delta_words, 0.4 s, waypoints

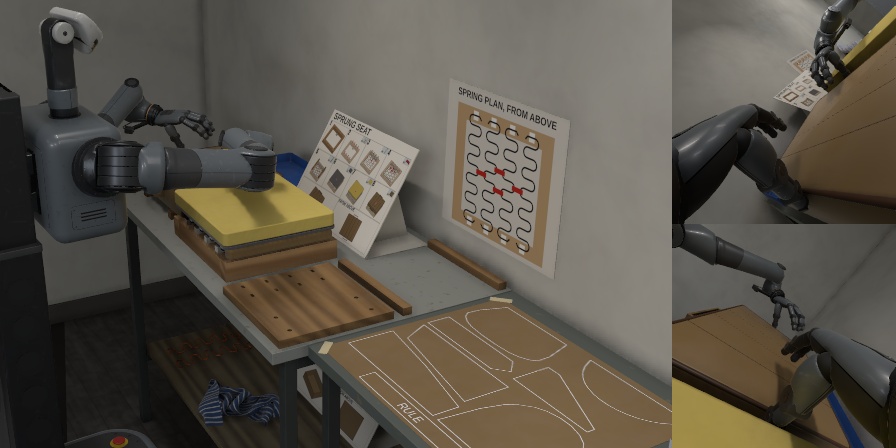R -285 866 2482, -20 90 40, -37 -44 82, 95, tips 16 -12 122, 28 100 125, 6 100 125, -13 40 66. L -412 855 2726, 64 77 -7, -71 62 34, 94, tips 15 11 122, 28 -100 125, 6 -100 125, -17 -100 121. Base. Camera 960, 0 38 93, 100 -1 0

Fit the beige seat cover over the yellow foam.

R left 2 up 63 away 1 tipaway 0 close 15t502518504i500500500m500500500r500500500 L right 1 up 62 near 2 tipaway 0 close 16t507486503i500500501m500500500r500500500 B500500500
